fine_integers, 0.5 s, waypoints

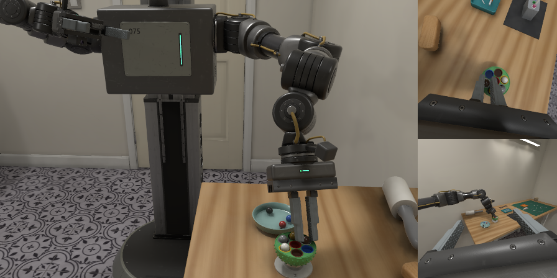R 442 -46 360, 50 86 -7, 85 -47 25, 110. L 771 378 64, 52 9 -85, 16 -99 0, 13. Camera 1322 260 474, -92 -8 -39, -8 100 -2
44167,-4593,36022,-15749,-11993,-17022,11000,77084,37798,6361,-29683,-2406,-8438,1327

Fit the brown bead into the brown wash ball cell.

44165,-4585,36027,-15747,-11994,-17025,11000,78562,36959,8365,-29325,-3592,-8522,27
